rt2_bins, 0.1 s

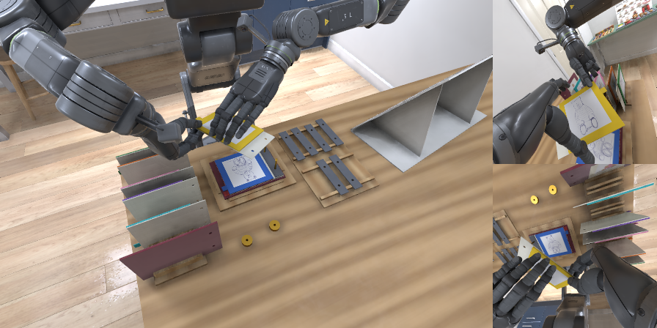R 466 -149 179, -62 71 -35, 23 -26 -94, 0, tips 16 40 124, 24 55 125, 8 53 125, -10 43 55, -22 42 51. L 470 -67 171, 9 -34 -94, -64 70 -32, 96, tips 15 29 113, 21 -125 111, 4 -125 113, -12 -123 111, -29 -119 90. Base. Camera 870 -165 556, -59 18 -79, 30 96 0

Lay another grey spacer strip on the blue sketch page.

0 128 128 128 128 128 128 255 128 128 128 128 128 128 128 128 128 128 128 128 128 128 128 128 126 123 128 128 128 0 128 127 129 128 127 127 128 127 127 128 128 128 128 127 127 128 128 128
